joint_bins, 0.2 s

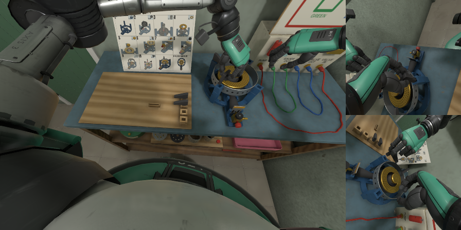R joints 76 70 -65 100 105 -57 -59, 536 -258 223, 34 -3 -94, 23 97 6, 19, tips 15 30 124, 24 64 125, 6 64 125, -10 40 66, -21 39 60. L joints 99 15 -97 77 119 -61 -65, 486 -87 187, 18 1 -98, 43 90 9, 7, tips 14 -36 124, 24 -57 126, 6 -58 125, -10 -42 56, -22 -42 51. Torso joints 277. Base. Head 14 57. Camera 105 17 512, 45 13 -88, 24 -97 -2

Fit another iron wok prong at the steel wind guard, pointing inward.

128 128 128 128 128 128 128 52 128 128 128 128 128 128 128 128 128 128 128 128 128 128 128 123 119 131 113 129 117 107 0 128 128 128 128 128 128 128 128 128 128 128 128 128 128 128 128 128 128 128 128 128
